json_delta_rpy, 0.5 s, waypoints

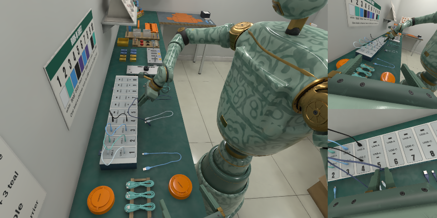R 498 -233 109, 56 -3 -83, -5 -100 0, 14. L 408 312 227, 22 -95 -21, -97 -23 -1, 110. Base. Camera 532 495 717, -17 -73 -66, -99 15 9

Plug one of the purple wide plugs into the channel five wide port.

{"right": {"position": {"x": 116.8, "y": 6.2, "z": -14.0}, "rotation": {"roll": -0.1, "pitch": 1.5, "yaw": 0.3}, "grip": 0.00}, "left": {"position": {"x": -0.2, "y": 0.3, "z": 0.2}}}
